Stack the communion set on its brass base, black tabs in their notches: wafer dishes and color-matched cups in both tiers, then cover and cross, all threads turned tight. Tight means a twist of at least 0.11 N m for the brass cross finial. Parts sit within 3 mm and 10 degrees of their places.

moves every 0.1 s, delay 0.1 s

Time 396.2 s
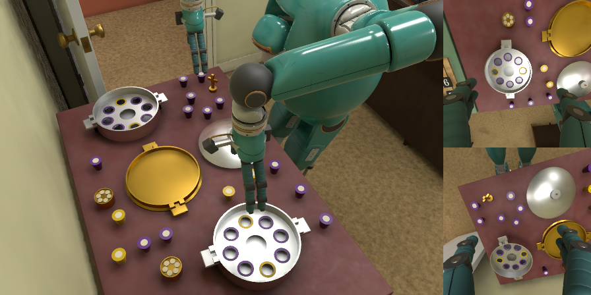C549 R480653476499600500525500403126t500425646i512574647m488574647e472590550 L511647361499600499475501597126t500575645i512426647m488426647e583574377

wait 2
L501501499
L503501498500498500500
L505502497500497500500
L506503496500497501500
L508504496500496501500e509503498
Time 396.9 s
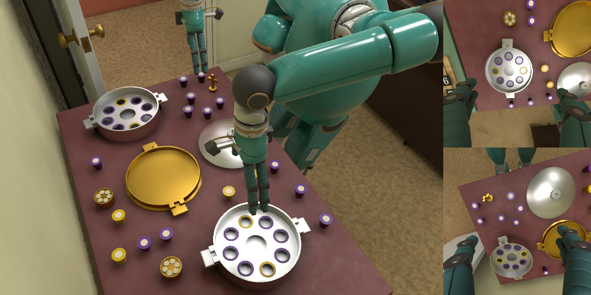C549 R480653476499600500525500403126t500425646i512574647m488574647e472590550 L512648360499600499472501596126t500575645i512426647m488426647e585576376

L509505496501496501500e510505497
L509507497501495500500e510508495
L509510498501494500500
L509511499501495501500
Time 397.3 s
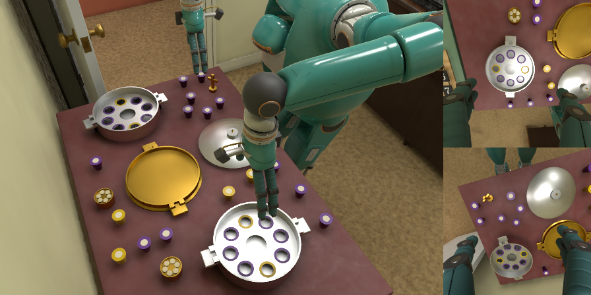C549 R480653476499600500525500403126t500425646i512574647m488574647e473590550 L516650359498600500465499594126t500575645i512426647m488426647e590579374

L507514501502495501500e511515493
L505516504502495500500e508517492
L503518506503496500500e505518492
L501518509503497500500e503518492
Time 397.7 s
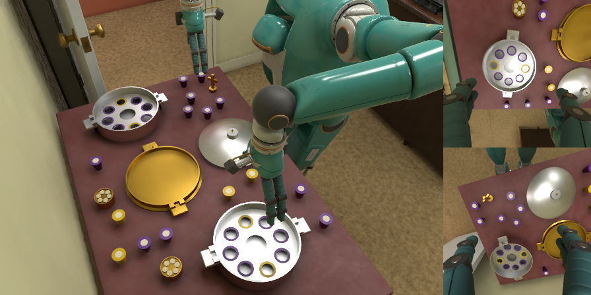C549 R480653476500600500525500403126t500425646i512574647m488574647e472590550 L519657359497600503458496591126t500575645i512426647m488426647e593586370

L498520513503497500500e501520491
L496521517503498500500e498521491
L492519520503500500500e495520490
L490518523502501499500e491519491
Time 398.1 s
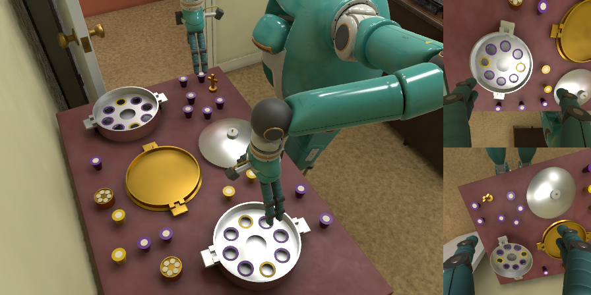C549 R480653476499600500526500403126t500425646i512574647m488574647e472590550 L517667367497600508455491589126t500575645i512426647m488426647e592595367

L487517525502502499500e486516492
L487515526501503500500e485514494
L487513527500503500500e483512495
L487512527500504499500e480510495
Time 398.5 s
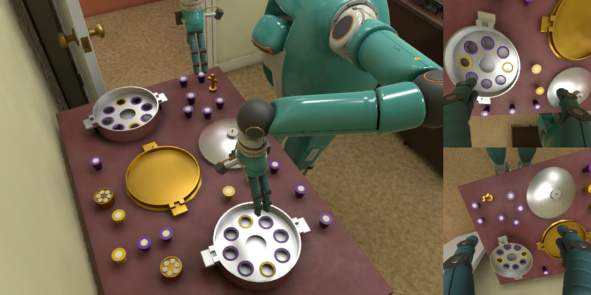C549 R480653476499600500526500403126t500425646i512574647m488574647e472590550 L513673377498600510458490590126t500575645i512426647m488426647e586602364

Re500501500 L486508527500505499500e479507497
L487505526499505500500e479504499
L489505525498505500500e481504499
L490504523497505500500e480502500
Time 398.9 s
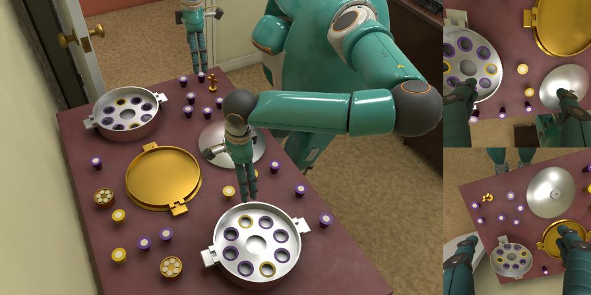C549 R480653476499600500526500403126t500425646i512574647m488574647e473590550 L506676390499600508465492593126t500575645i512426647m488426647e577604363

L492504521497505499500e479500501
L492501517497504500500e482498502
L494501515497504500500e487497501
L495500512497503501500e488497502
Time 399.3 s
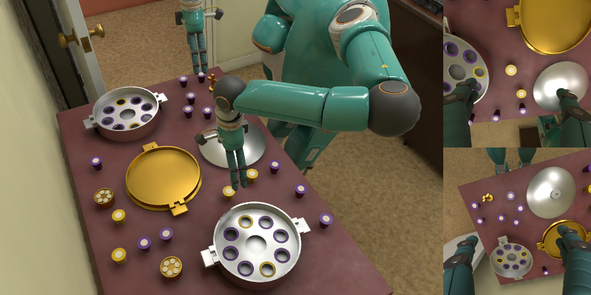C549 R480653476499600500525500403126t500425646i512574647m488574647e472590550 L503678397501600504470496595126t500575645i512426647m488426647e568604364

L496499510498503501500e490497502
L497499508498502500500e491496502
L498500506499502500500
L499499503
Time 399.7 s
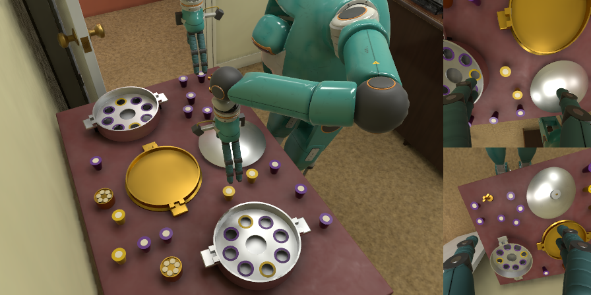C549 R480653476499600500525500403126t500425646i512574647m488574647e472590550 L502678401500600500474500597126t500575645i512426647m488426647e565602365

hold
hold
hold
B500501503
B499503514
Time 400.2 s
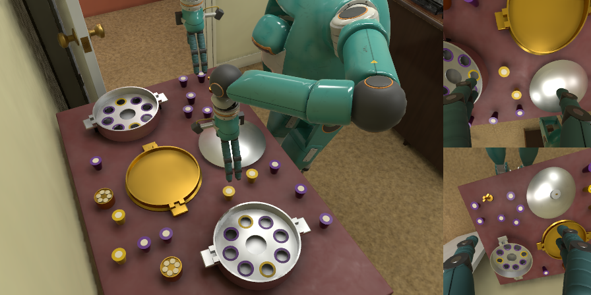C549 R480653475499600500526500403126t500425646i512574647m488574647e472590549 L502678401500600500475500597126t500575645i512426647m488426647e565602364

B498506530
B496509546
B495512558
B495513564
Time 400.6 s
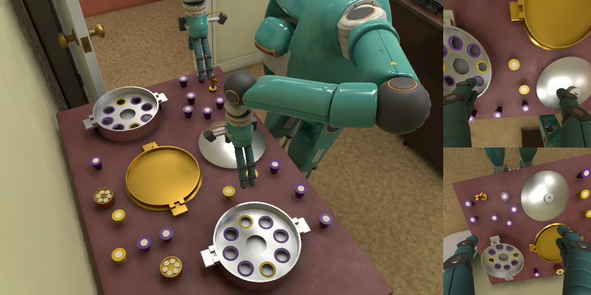C549 R487653461500600500538500407126t500425646i512574647m488574647e469590533 L518678390500600500462500593126t500575645i512426647m488426647e585602362

B495513563
B495512556
B496510545
B498506530
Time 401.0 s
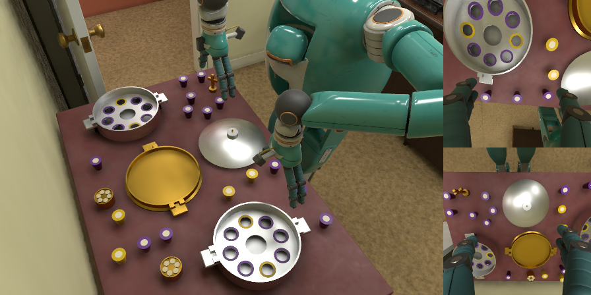C549 R498653444499600500552500415126t500425646i512574647m488574647e469590511 L539678379500600501448499586126t500575645i512426647m488426647e613602362

L499500501 B499502512
L498500501499500499500
hold
hold
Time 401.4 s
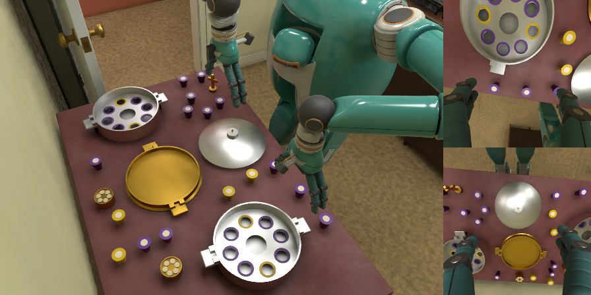C549 R500653441499600500555500416126t500425646i512574647m488574647e469590509 L544678378500600500445500584126t500575645i512426647m488426647e615602363

hold
R494502503t500504500i500496500m500496500 L501501500t500496500i500504500m500504500
R485506507t500512500i500488500m500488500 L501501502t500488500i500512500m500512500
R472512514 L501503504t500488500i500512500m500512500
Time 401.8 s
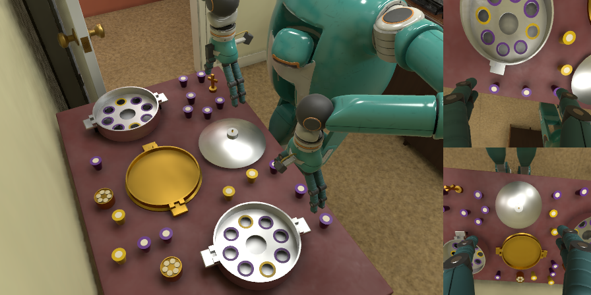C549 R497654442499600500555500417122t500430646i512569647m488569647e468591511 L545678378500600500445500584122t500570646i512431647m488431647e615602363

R461516520t500510499i500490499m500490499 L502504505t500490500i500511500m500511500
R454519523t500507499i500496499m500496499 L503506506t500493500i500511500m500511500
R450521525i500496500m500496500e488512534 L504507507t500494500i500511500m500511500
R447522526t500497501e490512534 L505510510t500495500i500511500m500511500
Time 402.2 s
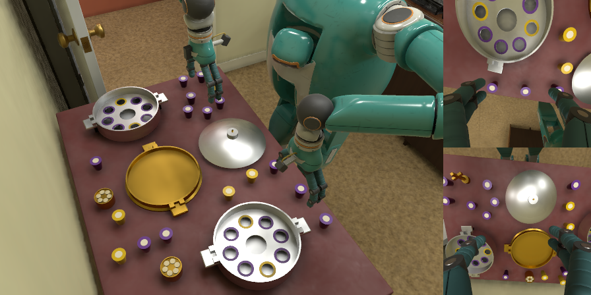C549 R481661451500600500555500417102t500441645i512559646m488559646e462597525 L546680380500600500445500584099t500560646i512444647m488444647e616603363

R447522526t500497500e492513531 L505511511t500494500i500511500m500511500
R448522526t500498500e494513528 L506513513t500493500i500511500m500511500
R448522525t500504500i500497500m500497500e496513524 L507514514t500492500i500511500m500511500
R448522525t500502500i500499500m500499500e497513521 L507514514t500491500i500512500m500512500
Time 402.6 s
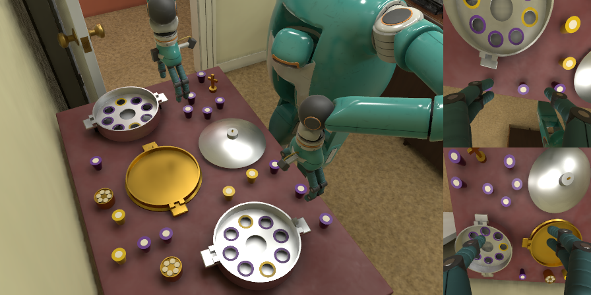C549 R458671462500600500555500416102t500439646i512558647m488558647e459603538 L548685385500600500445501584078t500552646i512457647m488457647e615605362

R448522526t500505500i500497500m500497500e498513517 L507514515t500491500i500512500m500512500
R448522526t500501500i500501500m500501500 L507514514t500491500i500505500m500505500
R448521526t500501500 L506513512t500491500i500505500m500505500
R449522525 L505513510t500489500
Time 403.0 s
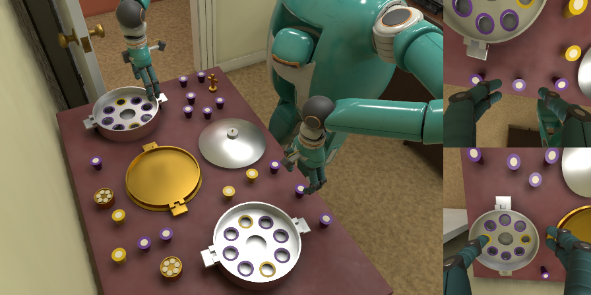C549 R432682475500600500555500416097t500442646i512556647m488556647e459609544 L552692392500600499445501584056t500540646i512468647m488468647e614608362

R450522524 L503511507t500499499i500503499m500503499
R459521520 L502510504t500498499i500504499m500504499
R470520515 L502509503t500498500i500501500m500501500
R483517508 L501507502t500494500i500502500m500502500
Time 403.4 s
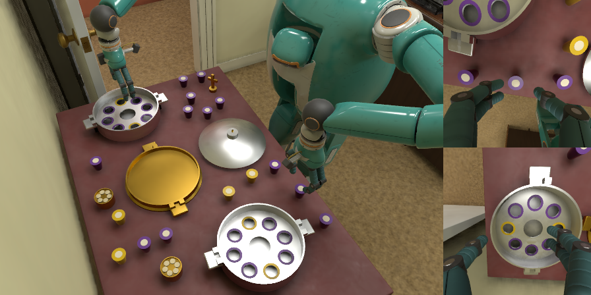C549 R414691484500600500555499416098t500442646i512557647m488557647e458617543 L553697394500600499445501584047t500536645i512472646m488472646e613611361

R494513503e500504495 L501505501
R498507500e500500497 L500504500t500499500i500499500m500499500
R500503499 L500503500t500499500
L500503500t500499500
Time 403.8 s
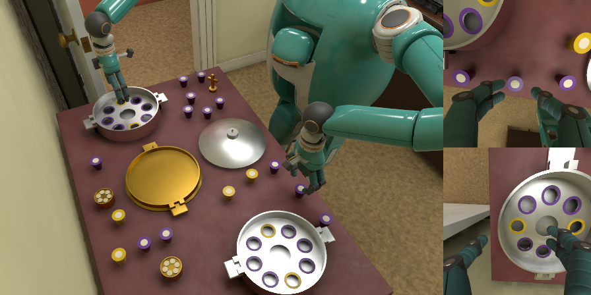C549 R412695485500600500555500416098t500442646i512557647m488557647e458618541 L553698394500600500445501584043t500532646i512472646m488472646e613612361

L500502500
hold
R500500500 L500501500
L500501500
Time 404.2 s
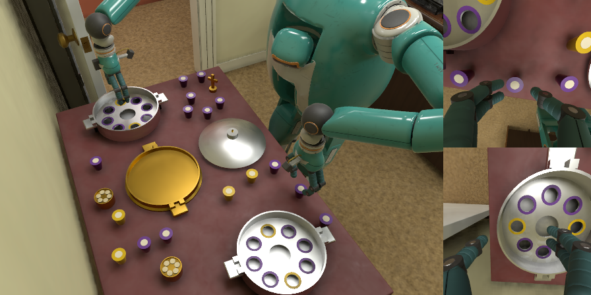C549 R412695485500600500555500416098t500442646i512557647m488557647e458618542 L553699394500600500445500584043t500531646i512471646m488471646e613612361

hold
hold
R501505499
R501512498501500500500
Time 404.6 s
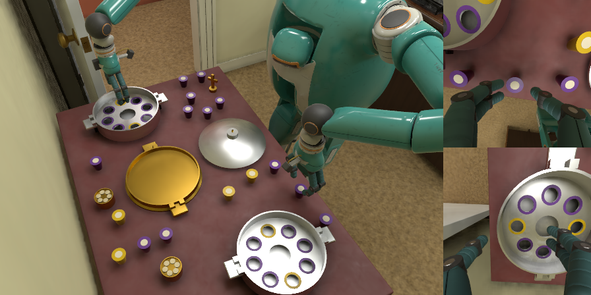C549 R413696485500600500555500416098t500442646i512557647m488557647e458619541 L553699394500600500445500584043t500531646i512471646m488471646e613612361

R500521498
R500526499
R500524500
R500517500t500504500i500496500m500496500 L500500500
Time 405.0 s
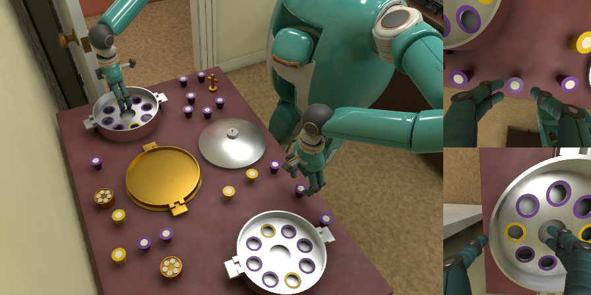C549 R413706484500600501555501416098t500442646i512557647m488557647e459625538 L553700394500600500445501584043t500531646i512471646m488471646e613612361

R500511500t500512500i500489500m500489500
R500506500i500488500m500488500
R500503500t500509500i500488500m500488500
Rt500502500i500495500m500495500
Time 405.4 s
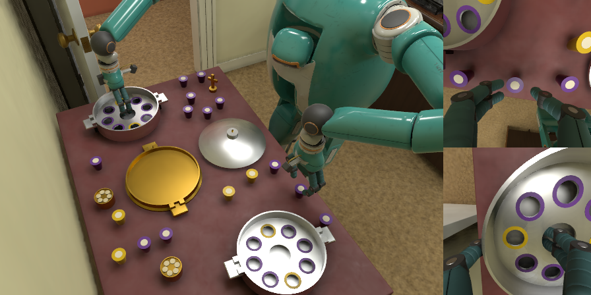C549 R413709484500600501555501416078t500452646i512547647m488547647e459627538 L553700394500600500445501584043t500531646i512471646m488471646e613612361

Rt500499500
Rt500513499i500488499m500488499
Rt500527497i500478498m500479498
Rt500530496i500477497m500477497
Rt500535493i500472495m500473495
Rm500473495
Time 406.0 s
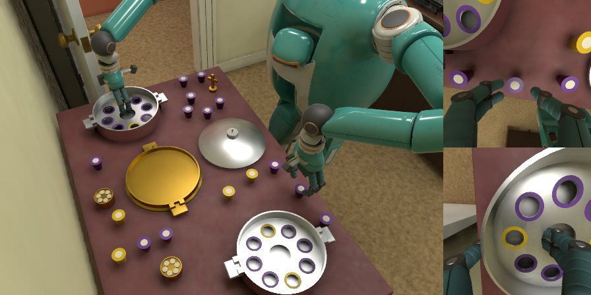C549 R413709484500600501555501416073t500453645i512544646m488543646e459627538 L553700394500600500445501584043t500531646i512471646m488471646e613612361

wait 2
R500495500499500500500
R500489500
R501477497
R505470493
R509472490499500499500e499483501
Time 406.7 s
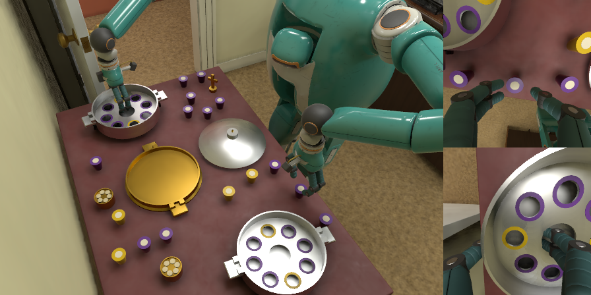C549 R413701483499600500555501416073t500453645i512544646m488543646e458622540 L553699394500600499445501584043t500531646i512471646m488471646e613612361

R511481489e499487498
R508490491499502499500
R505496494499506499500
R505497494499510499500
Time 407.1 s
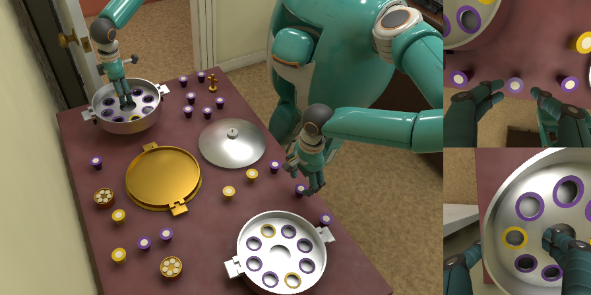C549 R417696480500600500553500415073t500453645i512544646m488543646e458619539 L553700394500600500445500584043t500531646i512471646m488471646e613612361

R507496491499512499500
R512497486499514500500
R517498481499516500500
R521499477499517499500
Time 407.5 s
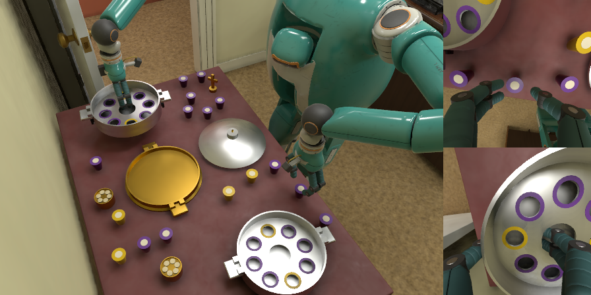C549 R421695475500600500535500406073t500453645i512544646m488543646e458618536 L553699394500600500445501584043t500531646i512471646m488471646e613612361

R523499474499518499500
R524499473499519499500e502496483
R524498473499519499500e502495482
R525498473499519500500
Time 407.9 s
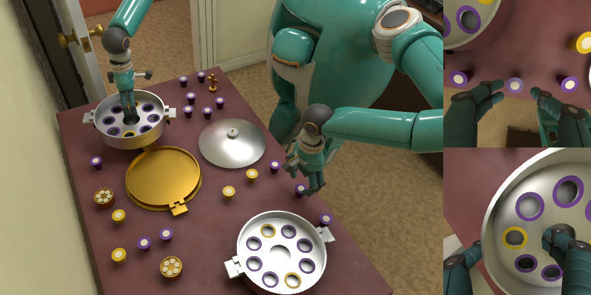C549 R432695462500600499504499400073t500453645i512544646m488543646e459617529 L553699394500600499445501584043t500531646i512471646m488471646e613612361

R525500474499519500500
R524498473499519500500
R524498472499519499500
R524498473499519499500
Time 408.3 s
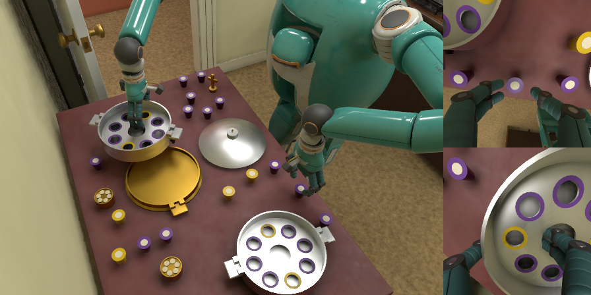C549 R441695451500600500479500402073t500453645i512544646m488543646e461618520 L553700394500600499445501584043t500531646i512471646m488471646e613612361

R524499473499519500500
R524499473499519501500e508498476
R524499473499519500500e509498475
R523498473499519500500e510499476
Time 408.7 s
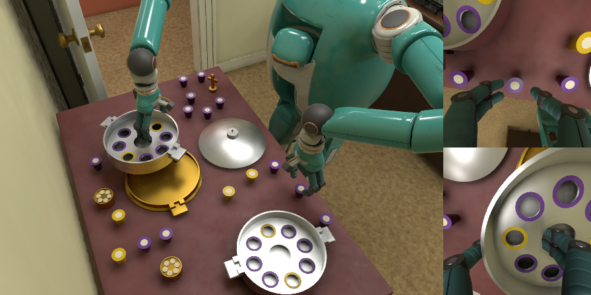C549 R453695438500600500448500414073t500453645i512544646m488543646e465617509 L553699394500600499445501584043t500531646i512471646m488471646e613612361

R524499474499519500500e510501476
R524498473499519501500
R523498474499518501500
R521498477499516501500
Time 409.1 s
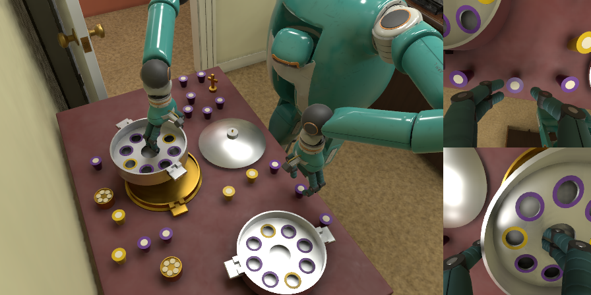C549 R462695428500600500429500430073t500453645i512544646m488543646e470618499 L553700394500600500445501584043t500531646i512471646m488471646e613612361

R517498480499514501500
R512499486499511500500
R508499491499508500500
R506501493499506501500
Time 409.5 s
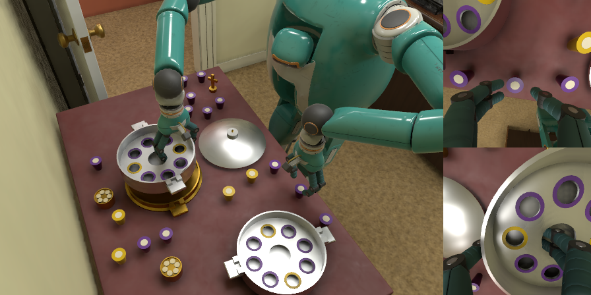C549 R469695420501600499415500447073t500453645i512544646m488543646e474619493 L553700394500600500445501584043t500531646i512471646m488471646e613612361

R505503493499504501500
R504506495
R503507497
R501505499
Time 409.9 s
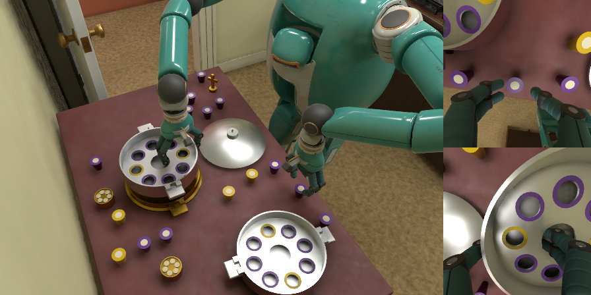C549 R471698417501600499414500450073t500453645i512544646m488543646e476621490 L553700394500600500445501584043t500531646i512471646m488471646e613612361

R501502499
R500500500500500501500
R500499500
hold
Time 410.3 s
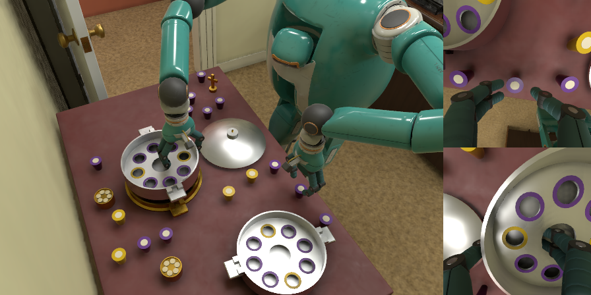C549 R471699417500600500414500450073t500453645i512544646m488543646e476622490 L553700394500600500445501584043t500531646i512471646m488471646e613612361

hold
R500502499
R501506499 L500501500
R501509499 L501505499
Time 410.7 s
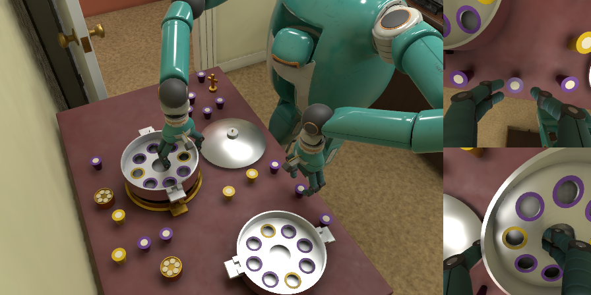C549 R472701417501600500414500450073t500453645i512544646m488543646e477623489 L553700394500600500445500584043t500531646i512471646m488471646e613612361

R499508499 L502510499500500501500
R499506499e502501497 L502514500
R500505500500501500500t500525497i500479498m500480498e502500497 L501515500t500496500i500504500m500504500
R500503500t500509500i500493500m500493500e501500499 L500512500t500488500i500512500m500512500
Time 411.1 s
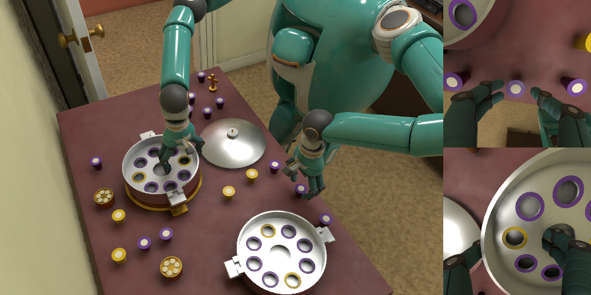C549 R471704417501600500413501450073t500453645i512544646m488543646e478625488 L553705394499600500445500584042t500530646i512471646m488471646e612615361

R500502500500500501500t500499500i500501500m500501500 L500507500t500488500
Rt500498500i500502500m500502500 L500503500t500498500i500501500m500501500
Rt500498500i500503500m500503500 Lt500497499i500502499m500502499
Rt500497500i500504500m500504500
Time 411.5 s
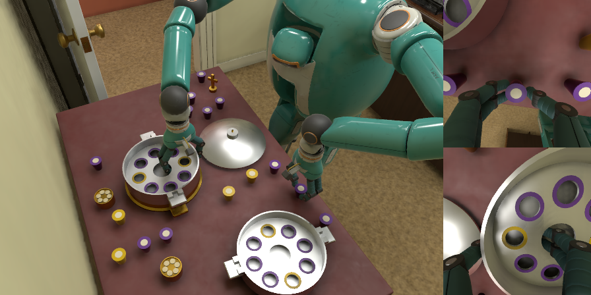C549 R471704417500600500413500450079t500450645i512546646m488546646e478625488 L553707394499600500445500584026t500522645i512479646m488479646e612616361

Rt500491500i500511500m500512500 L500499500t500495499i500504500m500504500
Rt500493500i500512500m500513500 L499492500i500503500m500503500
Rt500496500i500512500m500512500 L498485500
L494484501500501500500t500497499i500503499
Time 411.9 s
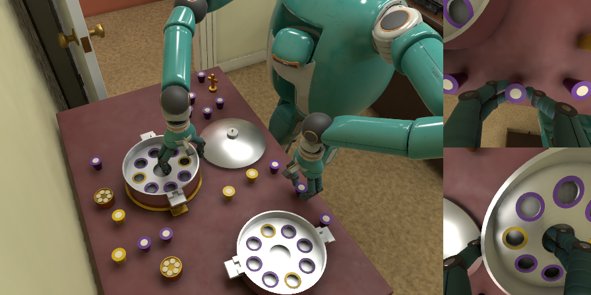C549 R471704417500600500413500450099t500443646i512559647m488559647e478625488 L553703394499600499446500584024t500521645i512479647m488480647e612615361

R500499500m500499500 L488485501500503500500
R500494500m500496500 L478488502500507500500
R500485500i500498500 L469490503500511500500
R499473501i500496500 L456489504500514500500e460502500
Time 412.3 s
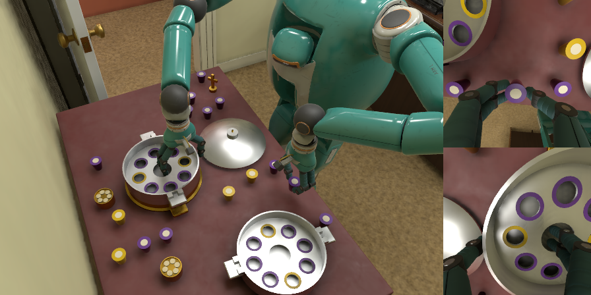C549 R471701417500600500413500450098t500443646i512560647m488557647e477623489 L544699395499600500454500589024t500521645i512480647m488480647e605615360

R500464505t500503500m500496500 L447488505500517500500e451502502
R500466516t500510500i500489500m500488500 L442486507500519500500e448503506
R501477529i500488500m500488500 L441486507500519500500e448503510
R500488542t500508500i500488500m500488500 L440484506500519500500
